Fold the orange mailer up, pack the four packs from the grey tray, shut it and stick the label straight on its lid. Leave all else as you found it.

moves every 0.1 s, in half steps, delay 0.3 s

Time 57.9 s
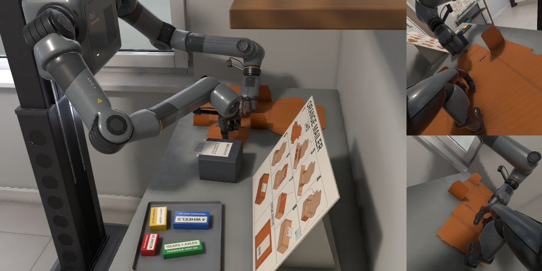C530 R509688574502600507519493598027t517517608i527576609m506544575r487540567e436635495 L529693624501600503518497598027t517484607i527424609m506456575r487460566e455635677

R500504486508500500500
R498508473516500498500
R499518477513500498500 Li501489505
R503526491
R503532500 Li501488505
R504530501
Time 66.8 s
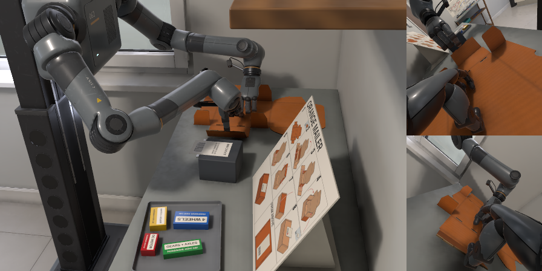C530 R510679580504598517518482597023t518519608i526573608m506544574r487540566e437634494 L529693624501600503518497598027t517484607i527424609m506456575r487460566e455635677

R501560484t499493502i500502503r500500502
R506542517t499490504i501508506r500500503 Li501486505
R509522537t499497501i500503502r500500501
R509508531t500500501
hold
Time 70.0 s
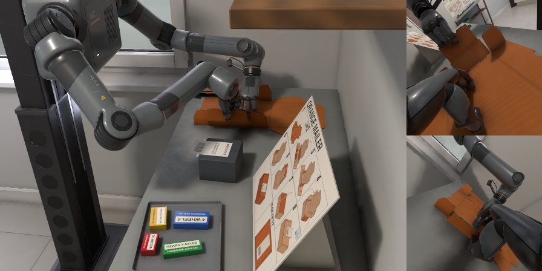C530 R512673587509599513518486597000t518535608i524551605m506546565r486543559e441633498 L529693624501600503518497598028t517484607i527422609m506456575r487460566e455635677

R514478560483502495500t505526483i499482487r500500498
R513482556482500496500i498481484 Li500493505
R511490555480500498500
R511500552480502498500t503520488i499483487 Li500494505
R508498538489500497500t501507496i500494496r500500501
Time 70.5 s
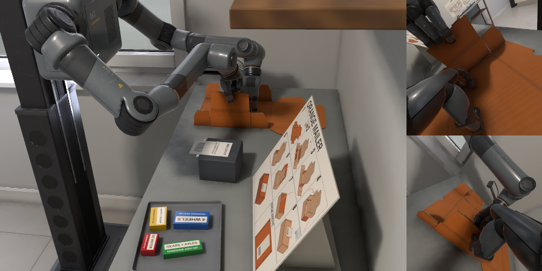C530 R515668602512599495520503598000t518538609i524552608m506545563r486543556e453629511 L529693624501600503518497598028t517484607i527421609m506456575r487460566e455635677

Rt500499500i500501500 L495524506
Rt500499499i500502500 Li500494505
Rt500498499i500502499
Rt500498499i500502499
Rt501495498i501506499m500500502r500499501 Li500494504
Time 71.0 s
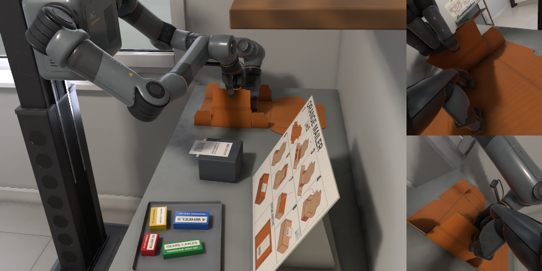C530 R517668608514598486521511597000t517536610i525554609m506545563r486543557e457626519 L529693623501600503518497598028t517484607i527422610m506456575r487460566e455635677

Rm500499506r500499504
Rt500497498i500504500m500498507r500499505 Li500495504
R503504500t500500499i500501501m500499508r500499505
R503500500t499499499i500502501m500500506r500499505
R503480494r500499504 L496526504
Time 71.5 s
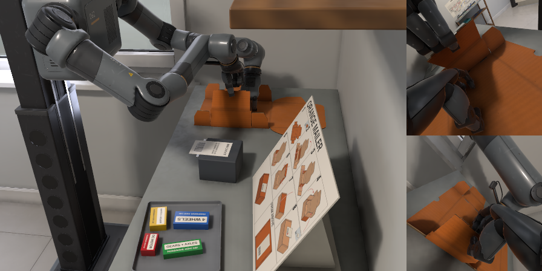C530 R517668609514598486521511597005t518530608i525560608m506544568r487542560e457626519 L529693623501600503518497598028t517484607i527422610m506456575r487460566e455635677

R498462490501504501500t500498500i501504500r500499503 Li500496503
R477474495511524500500t500492501i501508500m500500501r500499502
R456496500521544498500t500486500i501513500 Li500496504
R448508506524554498500t500489501i501512500
R445510511525556496500t500494500
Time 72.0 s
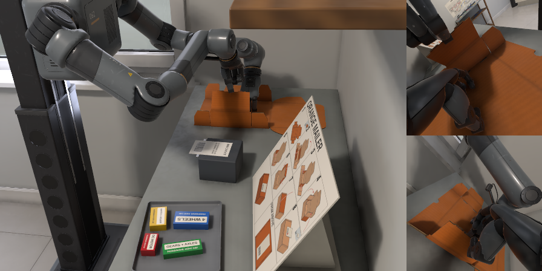C530 R514662607513598489528507596010t517527607i526564609m506544574r487541566e456627516 L529693623501600503518497598027t517484607i527423609m506456575r487460566e455635676

R447514516523556497500
R450516521520556499500
R450524535511560503500
R452532548502562507500
R459540561497562509500
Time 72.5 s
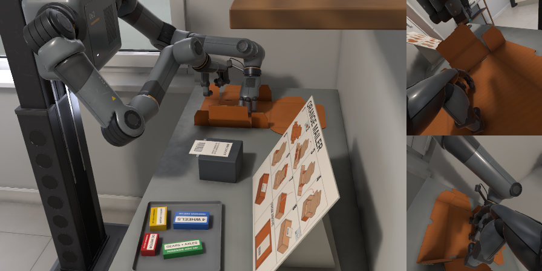C530 R499664610513599504572487568027t517517608i527576609m506544575r487540567e435644516 L529693623501600503518497598027t517484607i527424609m506456575r487460566e455635676

R468550563497560509500e484508592
R482564554500554506500e515490566
R495574540500548503500e532480544
R502574527501538501500e535478530
R505566518503526500500e530480520
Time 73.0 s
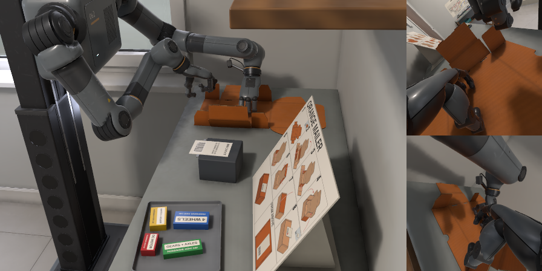C530 R489676624508600499598493519027t517517608i527576609m506544575r487540567e429649538 L529693623502600503518497598027t517484607i527423609m506456575r487460566e455635676

R505554510501512501500e527484506
R504540504500504500500e524486498
R503532500e518490495
R503528500e513494495
Re506496497
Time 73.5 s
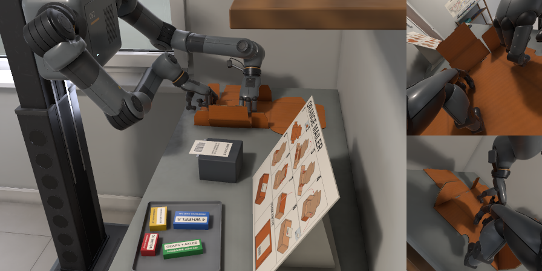C530 R489692629507600498600492498027t517517608i527576609m506544575r487540567e437644542 L529693623501600503518497598027t517484607i527424609m506456575r487460566e455635676

R504514498
hold
Rt501499501
R504512498
R511508494497498492500e514494491
R518504490495498482500t502499501e529484486
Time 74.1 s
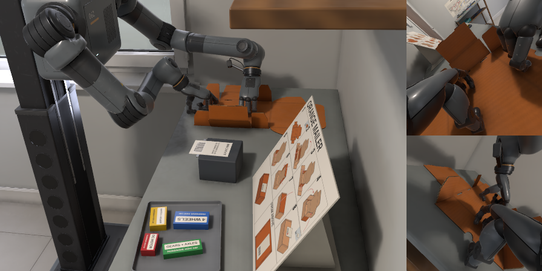C530 R489694629507600499600493498027t516517607i527576609m506544575r487540567e439643542 L529693623502600503518497598027t517484607i527424609m506456575r487460566e455635676

R524504489e528482491
R521508492e518486495
Re511492497
R513508495497500497500t499502500
R511500497495500487500e511492500
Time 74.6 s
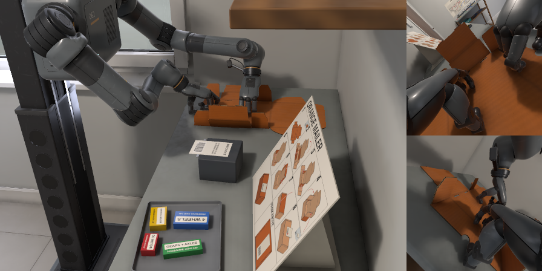C530 R491693628515599498599485499029t519515608i527576609m506544575r487540567e444640540 L529693623502600503518497598027t517484607i527424609m506456575r487460566e455635676

R508490497495500476500t498503500e511490503
R508482497493500469500
R511476497493500466500t497504499e496502507
R514474494493502469500t497505498
R520472494494502475500t497507497
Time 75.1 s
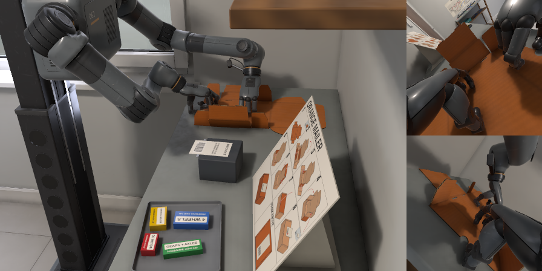C530 R491691628529596495596471500030t519513609i527576609m506544575r487540567e446638541 L529693623502600503518497598027t517484607i527423609m506456575r487460566e455635676

R528472494495500485500
R534476491497500497500t497508497
R528482496503498511500t500500499e522484488
R527484498503500520500t501498501e524480487
R528488496505500524500e525478488 L495524509
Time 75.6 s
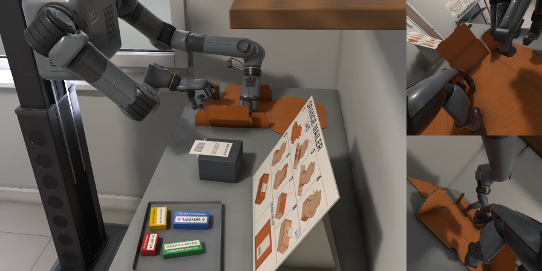C530 R496683626545589491589455501024t516519607i527576609m506544575r487540567e447637541 L529693623501600503518497598027t517484607i527424609m506456575r487460566e455635676

R523492499505500527500t501498501e525476488
R494490503505500532500e514488491 L495524509
R463492509505500532500e500502494
R448518511503500520500e500500500
R451548511e507488507
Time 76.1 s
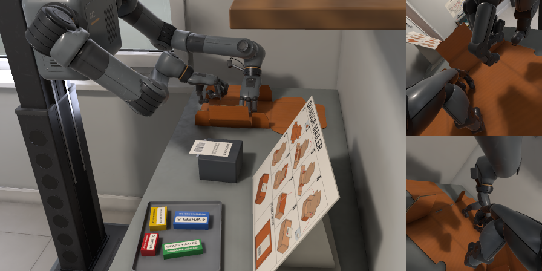C530 R499680625523597496597477499027t517517608i527576609m506544575r487540567e453632538 L529693623501600503518497598027t517484607i527424609m506456575r487460566e455635676

R475560506500500503500e510486510 L495524509
R501556501e504496507
R530538495e503498503
R544516492e507494498
R532504495500500500500
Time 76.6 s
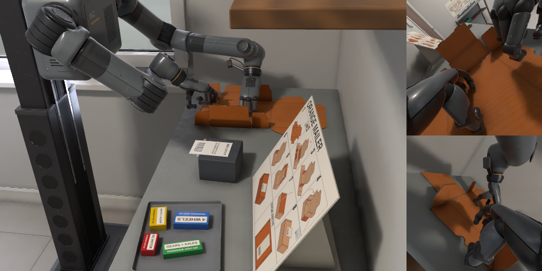C530 R490691627514599497599486499027t517517608i527576609m506544575r487540567e454631539 L529693623502600503518497598027t517484607i527423609m506456575r487460566e455635676

R513502498 L495524506
hold
hold
hold
hold
L495524509
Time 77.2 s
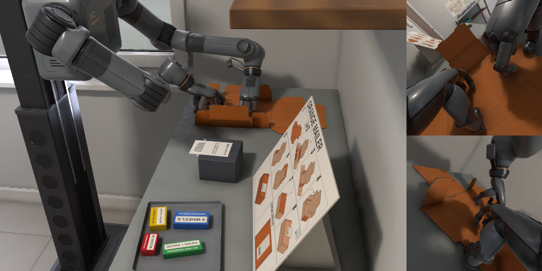C530 R496692626514599497599486499027t517517608i527576609m506544575r487540567e455630539 L529693623501600503518497598027t517484607i527424609m506456575r487460566e455635676

R501502501
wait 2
R479490508500500508500
R459482511503500514500
R468498508502500510500
R490522502
R503530503
R504530501
R501518501
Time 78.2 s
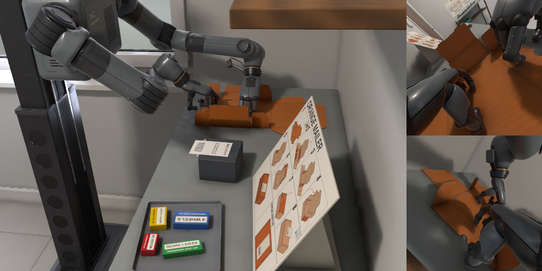C530 R489691627508600498600492499027t517517608i527576609m506544575r487540567e453631539 L529693623502600503518497598027t517484607i527424609m506456575r487460566e455635676

hold
R503514500 L495524509
R503514500499500501500
Rt501498501i500499501
R503514500499500499500
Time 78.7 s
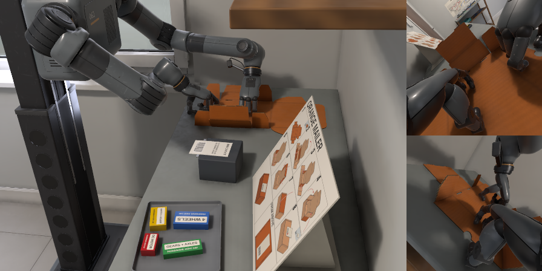C530 R489694628507600499600493499026t517517607i527577609m506544575r487540567e453632540 L529693623502600503518497598027t517484607i527424609m506456575r487460566e455635676

R510508498498500490500
R517504497495500485500
R523506497495500487500t502499501e506492505
R523508497t501500501e507490504
R518508495
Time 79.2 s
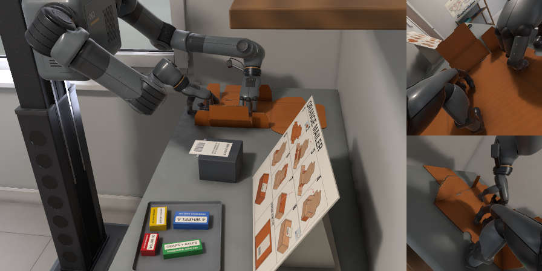C530 R491694627513599498599487499028t517516608i527576609m506544575r487540567e453632540 L529693623502600503518497598027t517484607i527424609m506456575r487460566e455635676

R515508495498502496500
R511502497497502486500t500503500
R510492498494500475500
R510484498493500469500t499504499e493508510 L496524507504502501500
R513478498493502466500t499505498e485516507
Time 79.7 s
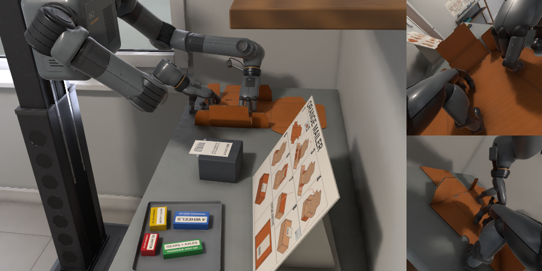C530 R492693627518598497598482500030t518514609i527576609m506544575r487540567e454631540 L529693623502600503518497598027t517484607i527424609m506456575r487460566e455635676

R515474495495502468500t499506497e482516508
R521472495494500472500t499507497e484514502
R528476494t498508497e489512495
R532480492500502497500
R527480495502500510500t499499500
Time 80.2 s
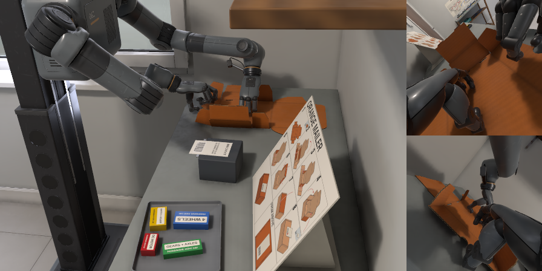C530 R493686627543590492590457501029t519514609i527576609m506544575r487540567e450634542 L529693623502600503518497598027t517484607i527424609m506456575r487460566e455635676

R527484495503500520500t500497501
R530490495505500524500e519482485
R524492498505500527500e527474489 L495524509i500494504
R493488504505500530500e517484491
R461490510505500532500e500500494 Li500493504
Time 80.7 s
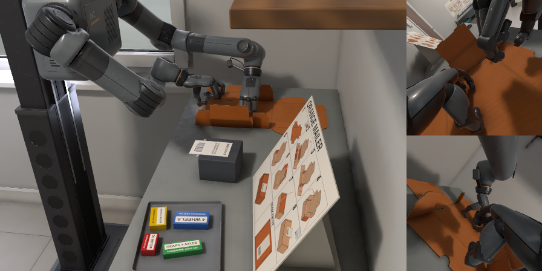C530 R501681625534594494594466500026t517517607i527576609m506544575r487540567e452633539 L529693623501600503518497598027t517484607i527425609m506456575r487460566e455635676

R447516513503500523500e500500500
R454548511502500507500e499502507
R475560506e492508509
R500556500e490508507
R527538495
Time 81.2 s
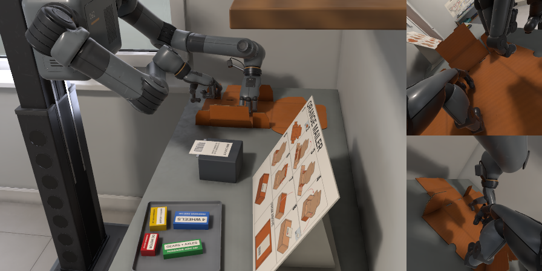C530 R491684627514599498599486499026t517517608i527576609m506544575r487540567e454631539 L529693623501600503518497598027t517484607i527424609m506456575r487460566e455635676

R544518492
R534504493 L493524504
hold
hold
hold
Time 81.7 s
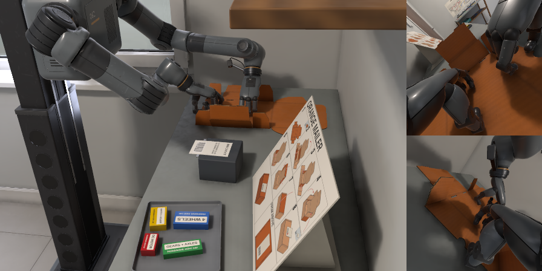C530 R496693626514599497599486499026t517517608i527576609m506544575r487540567e453631539 L529693623501600503518497598027t517484607i527423609m506456575r487460566e455635676

R513490501504496501500
R526478502506492503500
R527474501506492503500
R525474499506494500500
R525478496504496498500
R528482496503496500500
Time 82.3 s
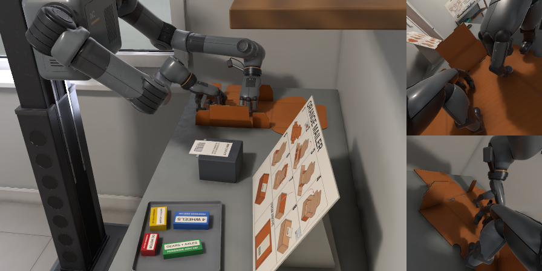C530 R499689627513599501599487503026t517517608i527576609m506544575r487540567e455629536 L529693623501600503518497598027t517484607i527424608m506456575r487460566e455635676

R528492496507496501500e511488483
R525502496514496505500 Li500494505
R517516497519496526500
R510528498524494547500
R506536500523494552500
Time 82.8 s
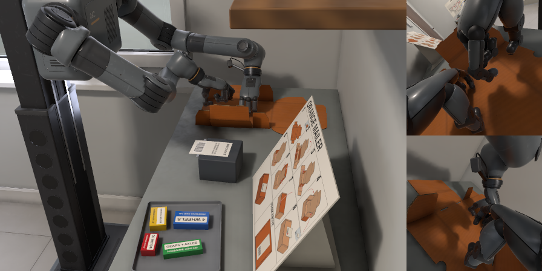C530 R506684626513599507599487506026t517517608i527576609m506544575r487540567e458627532 L529693623501600503518497598027t517484607i527424608m506456575r487460566e455635676

R503538503520494546500e501498496
R502532504512496528500
R503524503 L496518510t500497500i500500503
R500516500i500501500 L501496523t500492500i499508501
R497514500i500503501 L507472542501502501500i500502499
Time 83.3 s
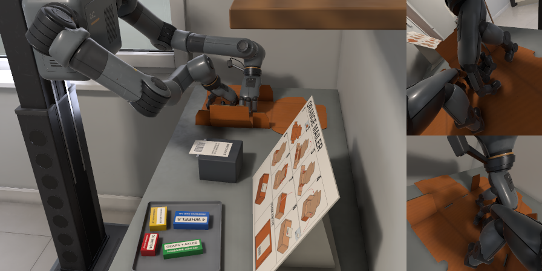C530 R506692626474593526597523512026t517517608i527576609m506544575r487540567e457628529 L529693623501600503518497598027t517484607i527424609m506456575r487460566e455635676

L513458553497502497500t501491498i499511495m500500498r500500498
Ri500504503 L514458558494502495500t502484495i499516492m500500497r500500497
Ri500505503 L509468566490500493500t500504501i500501501m500499500r500500501
Ri500506504 L506476572488500492500t500503502i500500503m500500501
L509486572490500490500t499505502m500500502
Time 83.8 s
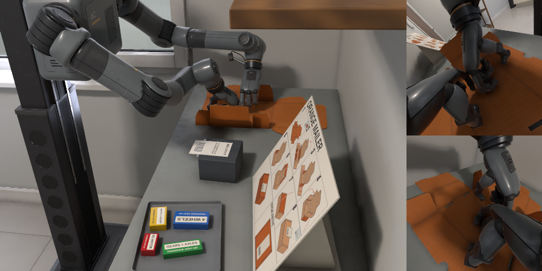C530 R507693627474593527596524512025t517517608i526573607m506544575r487540567e457628529 L530687632502600502519497598014t517475607i526432607m506456574r487459565e454631682

Ri500506504 L516492565490502490500
Ri500507504 L539496543490502488500t500495498i499506498m500500499r500500499
L563500518493500487500t501487496i499513494m500500497r500500497
L574504498497500489500t500500501i500499501m500500501r500501500
Ri500507504 L572508488500500492500m500500501r500500501
